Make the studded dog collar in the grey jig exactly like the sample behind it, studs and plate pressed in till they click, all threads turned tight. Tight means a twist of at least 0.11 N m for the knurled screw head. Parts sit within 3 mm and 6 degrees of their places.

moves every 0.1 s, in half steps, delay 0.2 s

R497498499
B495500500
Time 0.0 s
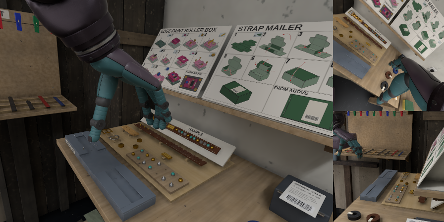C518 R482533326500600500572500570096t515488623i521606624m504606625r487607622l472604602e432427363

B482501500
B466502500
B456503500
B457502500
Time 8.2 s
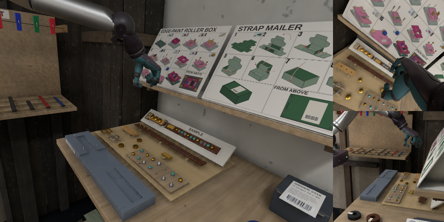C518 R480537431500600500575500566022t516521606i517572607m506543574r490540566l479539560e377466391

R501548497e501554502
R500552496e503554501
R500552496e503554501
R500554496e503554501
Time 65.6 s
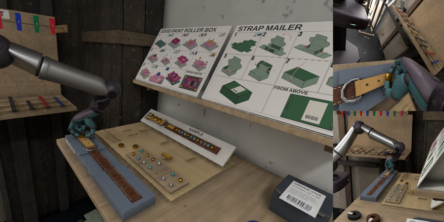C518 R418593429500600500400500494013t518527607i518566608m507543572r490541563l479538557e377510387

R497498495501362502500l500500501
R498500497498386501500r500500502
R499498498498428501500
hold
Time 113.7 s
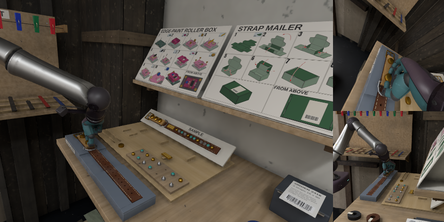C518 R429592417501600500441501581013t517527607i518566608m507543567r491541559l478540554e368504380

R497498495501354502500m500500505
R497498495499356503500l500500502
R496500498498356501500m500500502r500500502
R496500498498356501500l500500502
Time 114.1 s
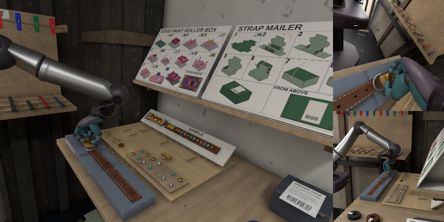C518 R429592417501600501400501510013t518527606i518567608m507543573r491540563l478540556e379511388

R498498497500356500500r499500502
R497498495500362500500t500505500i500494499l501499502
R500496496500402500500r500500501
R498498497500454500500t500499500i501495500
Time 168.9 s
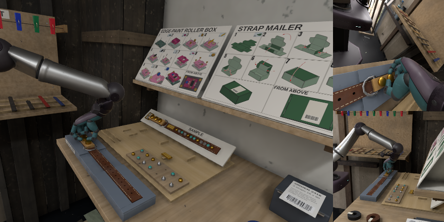C518 R424593421501600499400501508006t515533606i519563608m506545563r490542556l478542551e375513391

R501498497
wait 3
R499498506t503514492i502485491
R498498511503502501500t501506497i500494497
R498498511t499499500i499501500
R497498509503496501500t499497500i499503500
R498498508503458501500t499496501i499504500
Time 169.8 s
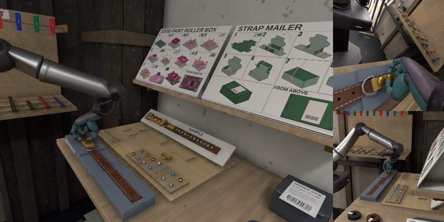C518 R424593421501600499400501508006t516533606i521562608m506545563r490542556l478542551e375513391

R497500502500414500500t499498500
R495500496500382500500
R497498495500368500500t500500499
R497498495500364500500
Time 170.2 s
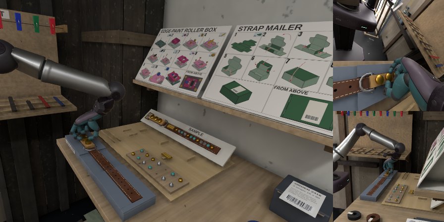C518 R423593423501600500401501489012t515529607i519567608m506545563r490542556l478542551e376514392

R498498494498370501500
R497498495497406499500
R500496496497448499500t499500500
Ri500499500
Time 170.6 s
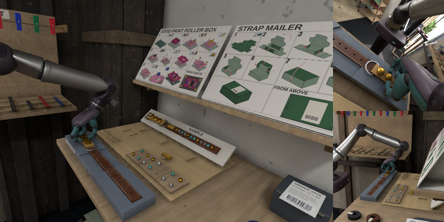C518 R423593422500600501436501423013t515528606i519567608m506545563r490542556l478542551e372516394

R501498497
hold
hold
hold
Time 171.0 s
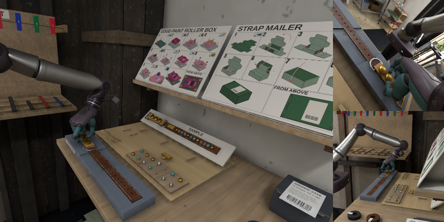C518 R423593422500600500455500411013t515528606i519567608m506545563r490542556l478542551e369515394

Rt502500500i499495500m500499511r500498510l501497509
R498500497t503500500
Ri500495500
R499500498502506499500t501504499i500497498
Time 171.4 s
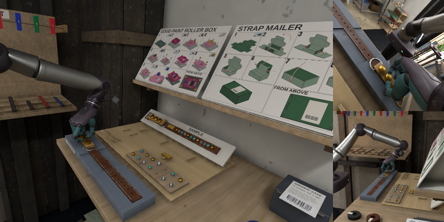C518 R423593422500600500455500411011t515528606i518564608m506543569r490541562l479539556e369515394

R500498500502538499500t501512496i502490495m500500498r500500498l500501498
R500498500503574501500t502518492i503484490m500500497r500500497l501500497
R502498499501600502500t503519490i504483489m500500497r500500497l501500497
R503498498501604502500t503520490i501481489m500500497r500500497l501500497
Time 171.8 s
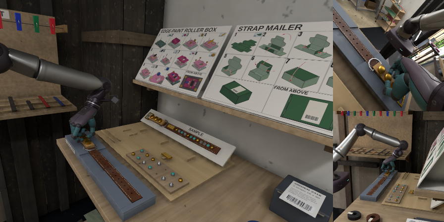C518 R422593423501600500445501416009t516529606i519562608m506544572r490540565l479539558e370515394

R503498498501578502500t505520490m500500497r500500497
Rm500500497r500500497l500500498
R499500498i502480487m500500497r500500497l500500498
hold
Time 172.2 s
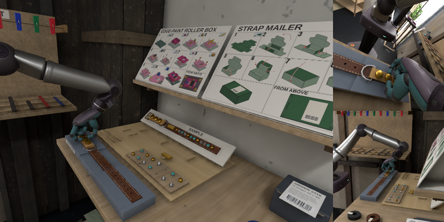C518 R423592423500600500411500454008t513531606i520563608m506544568r490540561l479539555e375516394

R499500498500502500500t508520489i502481488m500500497r500501498l500501498
hold
hold
R502500496500536500500m500501498r499501498l500501499
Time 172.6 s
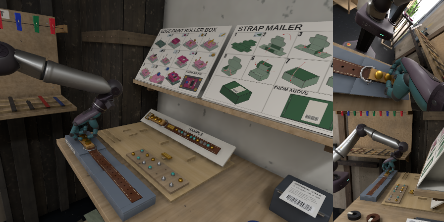C518 R423592423500600500409500458008t514530607i518562608m506544565r491541558l479540552e375516394

R502500496500564500500
R502500496500564500500
hold
hold
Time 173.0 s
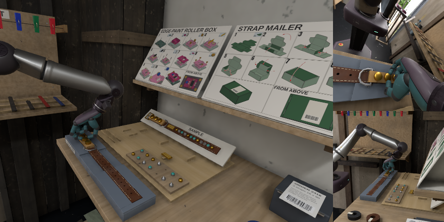C518 R423592423501600500403501477008t513531607i518562608m506545563r490542556l478541551e375515393

hold
hold
R501498497500500500500
hold
hold
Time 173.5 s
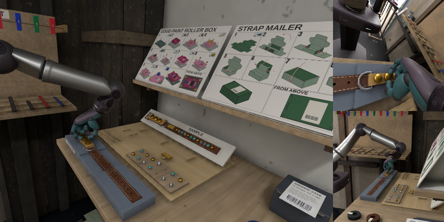C518 R423592423501600500401501488008t513531607i518562608m506545562r490542556l478541551e376514392

hold
R500500496t506517490i503484491r500501500l500501500
R501500494501502502500t503508497i501493497
Rt499499500i498500500r500499500l500499500
R499500491501494502500t498497500i496503500r500499500l500499500
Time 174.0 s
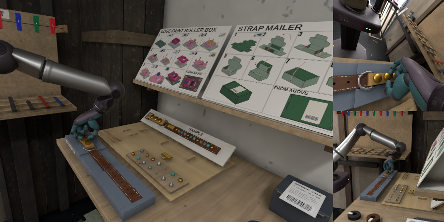C518 R423592424501600500401501487007t515531607i520562608m506545562r490542556l478541551e376514392

R498502494500454500500t500496500i499504500
R497500495500410500500t500497500
R498500497500374500500
R498498497500368500500t504505500i500495500m500499512r500499510l501498508
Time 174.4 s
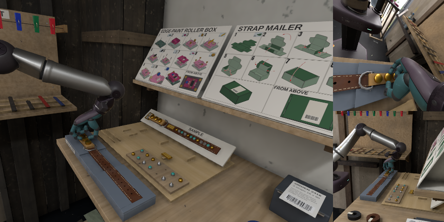C518 R423593423500600500402500481012t513528607i518565608m506545562r490541556l478541551e376514392

R498498497500402500500
Ri500500499
Rt501503498i501495497m500500501r500500501
R502500496500502500500t501510494i503488493m500500497r500500497l500501498
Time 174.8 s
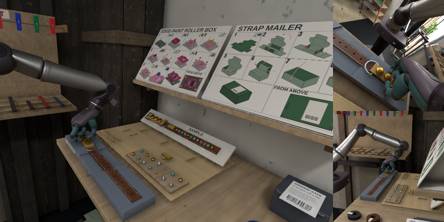C518 R422593423500600501436501424010t516529607i517565609m507543572r490540564l479539558e372515394

R502498499500542500500t501516491i504481489l501500497
R503498498500584500500t501519490i504480488m500500497r500500497l501501497
R504498500500616500500t502519491i503479488m500500497r500500497l501501498
R503498501500622500500m500500497l501501498
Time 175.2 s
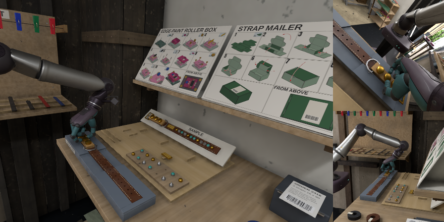C518 R422593423500600500438500422010t517530606i518565608m506544571r490540563l479539557e372515394

R502498499501592502500i502482490m500500497r500500497l500500498
Rt508518491m500500497l500500498
Rt510518490m500500497r500501497l500500498
hold
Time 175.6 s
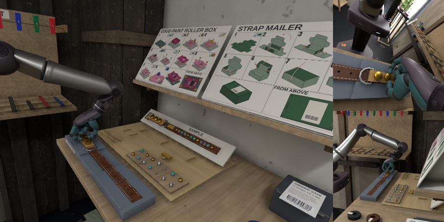C518 R423593423501600500404500473006t510531606i521562607m507544568r490540560l479540554e376515393

Rm500501498r500501498l500501498
R501498494500502500500
hold
Rt511518489m500501499r499501499l500501500
R501498497500500500500
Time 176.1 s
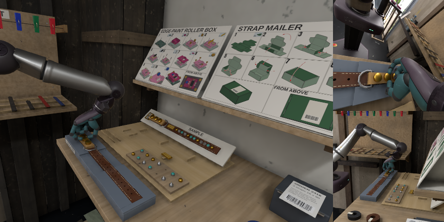C518 R423593423500600500402500481006t511532606i521562608m507545564r490541557l478541551e376515393

hold
hold
hold
Rt509517492r500501499
R502500492t504508496i499492496
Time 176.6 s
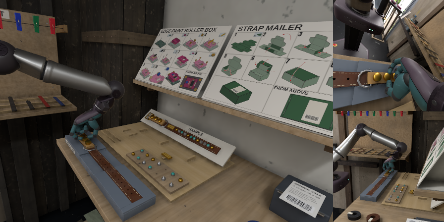C518 R423593424500600500402500481006t512532607i521562608m506545563r490542556l478542551e376515393

R503500491500502500500t500499500i500501500r500499500
R503498491500496500500t500497500i501503500r500499500
R502498492500466500500t501495500i501504500
R500498493500432500500
R497500495500406500500t500498500
R497500495500396500500t502499500i499501500m500499504r500499502l501498502
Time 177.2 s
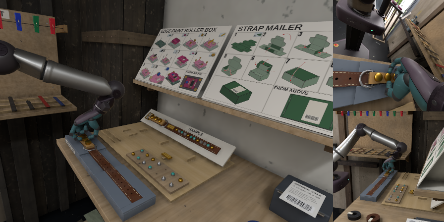C518 R423592423500600500403500476011t512529607i521565608m506545563r490542556l478542551e376515393

R498498497500392500500t504500500i498501500m500498507r500499506l500499503
R500498496500396500500t505505500i497495500m500499510r500499509l501498508
R498498497500426500500i498495500
R498498497500460500500t502502500i499500500r500500504
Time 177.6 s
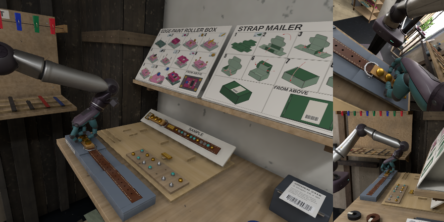C518 R423593422500600500430501428013t514527607i520567608m507544567r490541559l478540553e373515394

Rt501506497i501495497m499500500r500501500l501500500
R501498497499502498500t501514493i502487493m500500497r500500497l500500497
R501498497500536500500t501519490i503483490
R502498499500572500500m500500497r500500497l501500497
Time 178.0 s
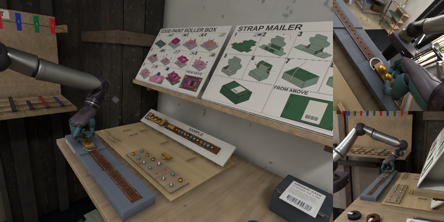C518 R423593422500600501457501410009t518530607i518564608m506544574r490540566l479539559e369514393

R502498499500600500500t502520489i503482490m500500497r500500497l501501498
R500498500500612500500i503482490m500500497l501501498
R500498500500616500500t506519490m500500497r500500497l500500498
R501500502503610501500m500500497l500500498
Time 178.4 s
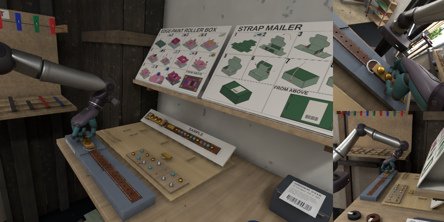C518 R423593422501600500431500427007t514531606i520563607m506544569r490540562l479539555e373516394

R501498502503580501500m500500497r500501497l500500498
hold
Rt510520489m500501497r500501498l500501499
hold
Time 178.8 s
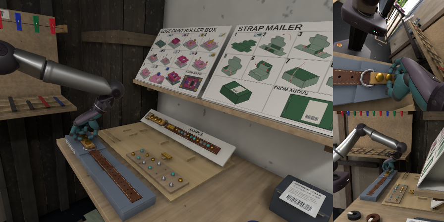C518 R423593422500600500402500479008t511531607i519563607m506544566r490540558l479540553e376514392

hold
R499498498500500500500r500501499l500501499
hold
hold
hold
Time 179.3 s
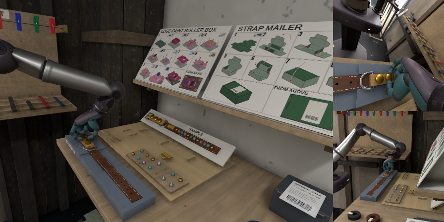C518 R423593422500600500401500486008t511531607i519563608m506545563r490542557l478541551e376514392

hold
Rt511520488r499501500
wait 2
Rt511520489i502483490
Rt506510496i501491496
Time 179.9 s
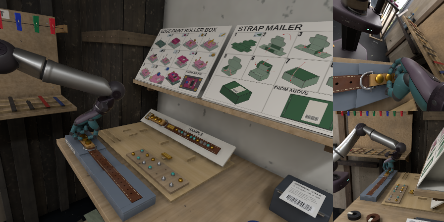C518 R423592422500600500401500486008t511531607i519563608m506545563r490543556l478542551e376514392

Rt498500500i498500500
R502500496t497497500i497503500
R502500499502502499500t499495500i499505500
Rt502494501i499505500m500499503r500499502l500499502
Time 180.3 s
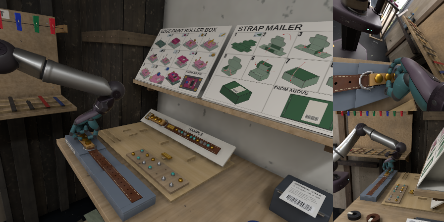C518 R423592423500600500401500486008t512531607i520563608m506545563r490543556l478542551e376514392

R501498497t504496500i498504500m500499506r501497504l500499503
Ri498502500m500500506r500498506l501498506
Rt503500499i499500500m500500506r500499505l500499504
Rm500500505r500500504l500500503
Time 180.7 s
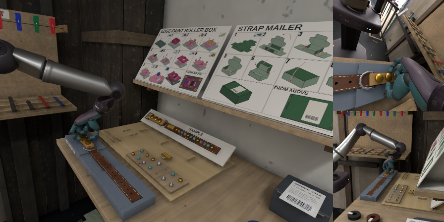C518 R423593423500600500401500487017t513524607i518569608m506544566r490541558l478541553e376514392

Rt502501500m500499504l500500502
R498492497r500500502
R498484497r500500502l501500501
R504478495m500500501l501500501
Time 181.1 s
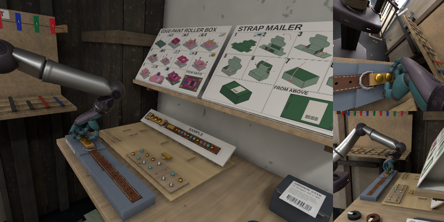C518 R423592423500600500401500487017t516524607i517569608m506544573r490540564l478540557e376514392

R511476495
R527480494500506500500
R543486493498516501500t500501500i500499500l500499501
R565492489498538504500t500502499i500497499e558510494
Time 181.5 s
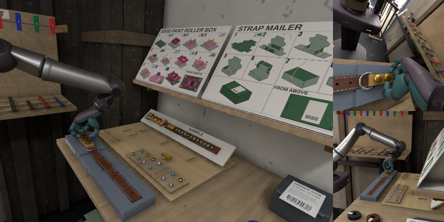C518 R424590423500600500401501487016t517525607i517569608m506543574r490540566l479540559e376513391

R587496487499566506500t501507497i501493497m500500497r500500498l500500498e582502476
R603498483497588507500t500503499i500497499m500500499r500500499l500500499e590498466
R610498482498598508500t500499501i500502501m500500501r500500501l500500501e582502468
R611498483498602508500
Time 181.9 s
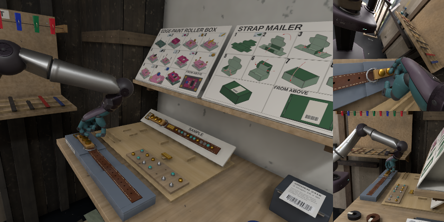C518 R433588422499600499400499505011t517528606i518565607m506543573r490540566l479539559e384514390

R611498483498602508500r500500501
R611498483497604507500
R610500482497604507500
R610498482497604507500
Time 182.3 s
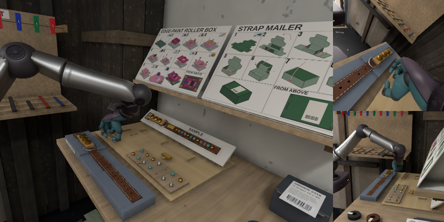C518 R451588419494600499419495558013t517527607i518567608m506543574r490540566l478539560e397515385

R610498482497604507500
R612498482497604507500
R611500483497604507500
R611500483497604507500
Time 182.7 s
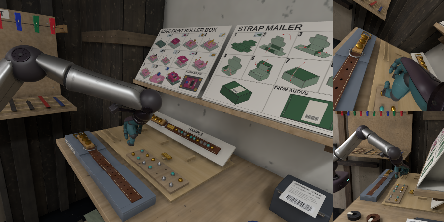C518 R469588416489599502466494594013t517527607i518567608m506543574r490540566l478539560e403517383

R610500482497604507500
R610502482497604507500
R608504483497604507500
R591514486496588505500
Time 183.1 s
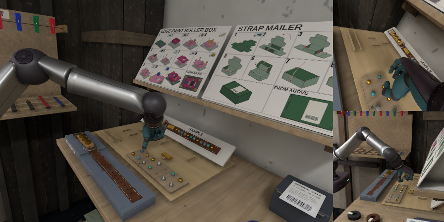C518 R488588414487599507525496597013t517527607i518567608m506543574r490540566l478539560e405519383

R565526489497566502500
R537534495498538501500
R517534496499518498500
R506524498
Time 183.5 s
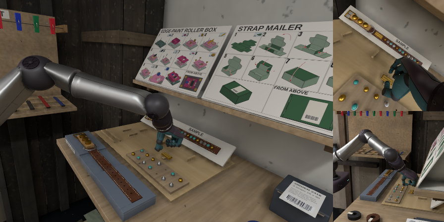C518 R504590411488599512570500572013t517527607i518567608m506543574r490540566l478539560e407523387

hold
hold
R499500498500500500500
hold
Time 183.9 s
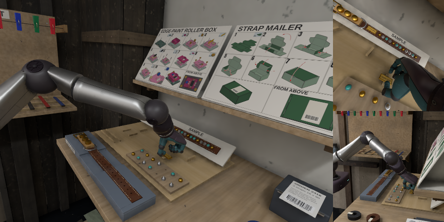C518 R506595411489599512575500566013t517527607i518567608m506543574r490540566l478539560e407526389

hold
R499508498
R499516498
R496520498
R498516497
hold
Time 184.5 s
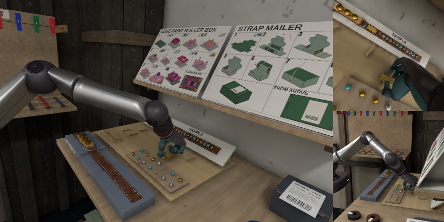C518 R506596411489599512575500566013t517527607i518567608m506543574r490540566l478539560e407526389

hold
hold
Rt500505500i500495500
hold
Ri500495500
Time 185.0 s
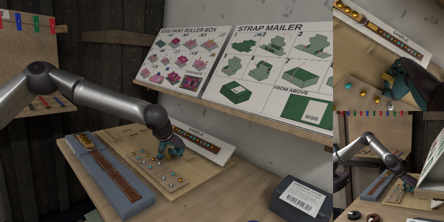C518 R506598411489599512575500566013t517527607i518567608m506543574r490540566l478539560e408527390

Ri500495500
Rt500499499i500498499l501500499
Rt500501498i500497498m500500498r500500498l501500498
R499496498t501504498i501495498m500500497r500500497l501500497
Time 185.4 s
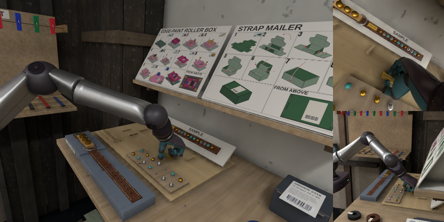C518 R506598411489599512575500566007t517531607i518562608m506543574r490540566l478539560e408527390

R499488498m500500497r500500497
R497478499t500505498i501495498m500500497r500500497l500501498
R494470499t500506497i501494497m500500497
R483466496t500507497i501493497r500501498l500501498
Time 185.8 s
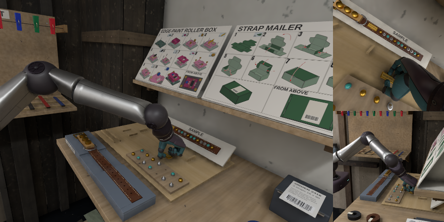C518 R506597411489599512575500566007t518531606i518562608m506543571r490540563l479539557e408527390

R465464494i501492496m500501498r500501498
R436470489
R406478484t501508496i502491495m500501498r500501498l500500499
R384490479t501509496i502490495m500500498l500501498
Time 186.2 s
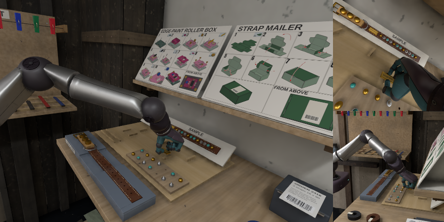C518 R503592411489599512575500566007t518531607i518562608m506544568r490541561l479540555e405524389

R373496477
R369500478t500511495i502489495m500500498r499501498
R369500478
R369500478t500512494i502488494m500500498r500501498l500500499
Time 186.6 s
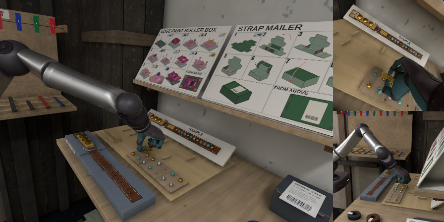C518 R484590408490599513576500566007t518531607i518561608m506544566r490542559l478541553e390514388

R371500477
R373500477e396454439
R380500477
R397500481
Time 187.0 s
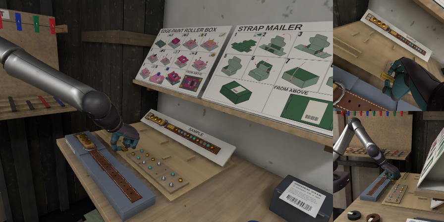C518 R462590405490599513576499565007t518531607i518561609m506544564r490543557l478541552e372504381

R418504484
R442508488
R461512492
R477512494
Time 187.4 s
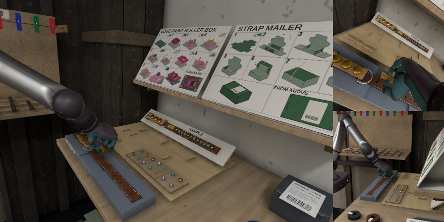C518 R446591402490599513576500566007t518531607i518561609m506544564r490543557l478541552e357498370

hold
hold
hold
hold
